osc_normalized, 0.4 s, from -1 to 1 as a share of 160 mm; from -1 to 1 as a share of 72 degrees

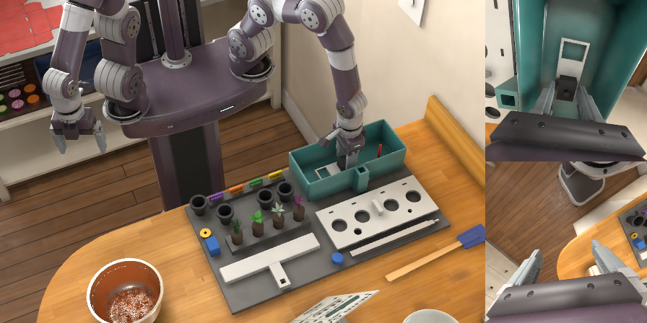R 183 -333 261, 0 0 -100, 42 91 0, 94. L 359 345 63, 0 1 -100, -100 -1 0, 43. Base. Camera 1378 -324 1519, -60 21 -77, 38 92 -5

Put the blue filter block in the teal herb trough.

[-0.003, -0.003, 0.000, 0.000, 0.000, 0.000, -1.00, 0.079, -0.403, 0.291, 0.013, -0.001, 0.000, -0.11, 0.000, 0.000, 0.000]
